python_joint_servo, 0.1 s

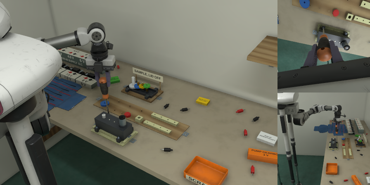R joints -64 97 77 116 77 98 106, 664 34 212, -1 -1 -100, 33 -94 1, 31. Torso joints 642. Camera -229 -677 892, 72 44 -55, 49 -87 -6
arm.servo_j([-1.109, 1.694, 1.342, 2.022, 1.345, 1.718, 1.855])
arm.gripper.move(0.031)
torso.move(0.642)

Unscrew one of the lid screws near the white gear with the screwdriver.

arm.servo_j([-1.120, 1.707, 1.355, 2.030, 1.345, 1.698, 2.249])
arm.gripper.move(0.022)
